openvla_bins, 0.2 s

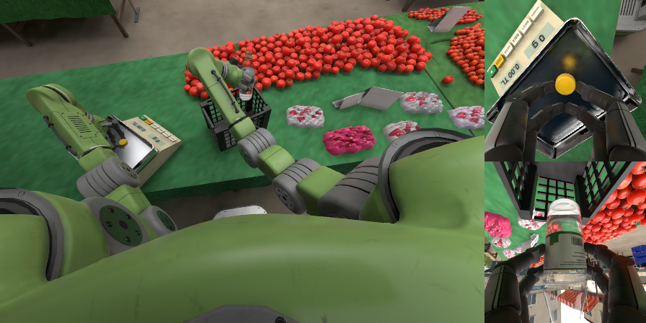R 17 -352 690, 57 -23 79, -65 -71 27, 52, tips 18 -34 146, 18 33 146, -18 32 146, -18 -34 146. L -536 -81 693, 0 36 93, 15 92 -36, 25, tips 18 20 146, 18 -21 147, -18 -7 142, -18 7 142. Camera 1540, 0 -37 -93

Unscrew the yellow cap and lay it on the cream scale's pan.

128 128 128 128 128 128 75 128 128 128 128 128 128 128 128 129 128 128 128 115 143 142 127 128 128 21 128 128 128 128 128 128 128 128 128 128 128 128
